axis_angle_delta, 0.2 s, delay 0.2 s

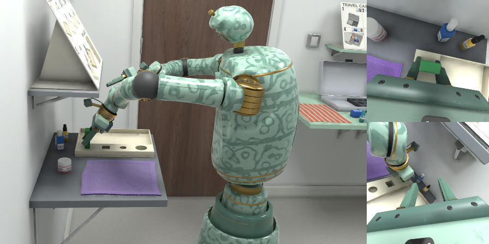R 567 -85 218, 74 60 -29, 58 -37 72, 50. L 643 59 57, 56 9 -82, 17 -99 1, 33. Base. Camera 298 1506 679, -1 -94 -34, -100 -2 8

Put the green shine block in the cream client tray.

right position: 0.0 0.0 0.0
left position: 0.0 0.1 -1.1; gripper: 2.8
base: 0.0 0.0 0.0
